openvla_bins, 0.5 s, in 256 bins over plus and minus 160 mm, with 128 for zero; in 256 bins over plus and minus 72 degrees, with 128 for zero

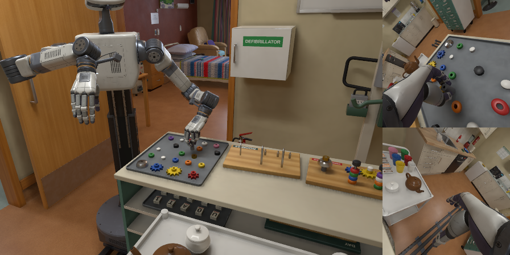R -326 -46 929, 2 92 39, 12 38 -92, 96, tips 15 -12 123, 21 106 124, 4 106 125, -13 107 122, -28 104 102. L 6 75 1335, 2 92 39, 71 -29 65, 13, tips 15 -34 124, 24 -62 125, 7 -61 125, -10 -40 63, -21 -39 56. Base. Camera 640, -2 -92 -39

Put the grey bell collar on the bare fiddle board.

128 128 128 128 128 128 255 128 128 128 128 128 128 128 128 128 128 128 128 128 128 128 204 99 89 128 103 118 0 127 129 128 128 129 128 128 128 128 128 127 125 127 127 126 128 128 128
